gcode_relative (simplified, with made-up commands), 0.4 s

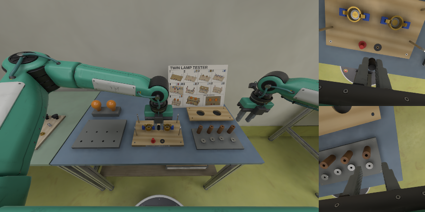R 491 -424 141, -1 0 -100, -6 -100 0, 38. L 443 2 143, 0 0 -100, 1 -100 0, 14. Base. Head 0 42. Camera 138 -2 552, 74 0 -67, 0 -100 0

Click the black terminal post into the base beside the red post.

T1 G91 G1 X0.2 Y0.5 Z0.1
T2 G91 G1 X-2.3 Y-15.9 Z-70.9 A0.0 B0.0 C0.0 S0.0
